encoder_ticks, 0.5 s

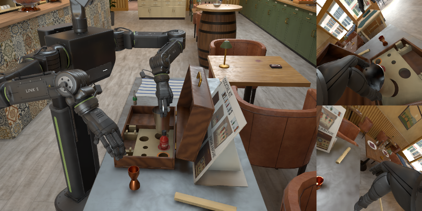R joints 84 70 -71 93 74 -69 24, 574 -395 256, 0 0 -100, 100 0 0, 81, tips 13 -10 103, 18 89 104, 3 90 105, -11 90 102, -24 88 86. L joints 91 36 -96 115 64 -55 42, 482 8 168, 0 0 -100, -70 72 0, 71, tips 12 2 105, 20 -83 106, 5 -80 105, -8 -35 47, -18 -35 43. Torso joints 731. Base. Camera 1035 -824 694, -50 74 -45, 83 56 -1
3007,2844,1236,3108,2893,1262,2318,81,13,-10,103,18,89,104,3,90,105,-11,90,102,-24,88,86,3084,2456,954,3355,2778,1423,2525,71,12,2,105,20,-83,106,5,-80,105,-8,-35,47,-18,-35,43,731,0,0,2048

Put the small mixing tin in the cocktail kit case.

3007,2845,1236,3108,2894,1262,2317,81,13,-10,103,18,89,104,3,90,105,-11,90,102,-24,88,86,3027,2484,949,3354,2734,1488,2527,56,13,-20,105,19,-74,108,5,-72,106,-8,-34,48,-18,-35,43,732,0,0,2048
